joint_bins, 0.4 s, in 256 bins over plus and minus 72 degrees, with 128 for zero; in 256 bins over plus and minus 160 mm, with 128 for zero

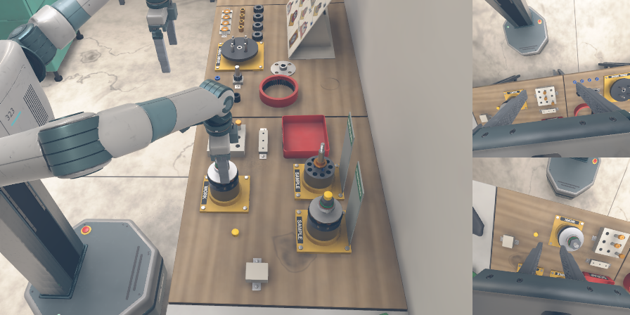R joints 119 15 -127 86 -58 67 50, 656 -82 205, 0 0 -100, -9 100 0, 46. L joints 111 52 -81 119 -66 105 -109, 476 263 338, 0 0 -100, 0 100 0, 128. Torso joints 728. Base. Camera 783 -798 1094, -8 65 -76, 100 5 -6

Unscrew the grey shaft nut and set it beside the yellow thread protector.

132 118 125 126 136 125 202 91 128 128 128 128 128 128 128 255 128 128 128 128
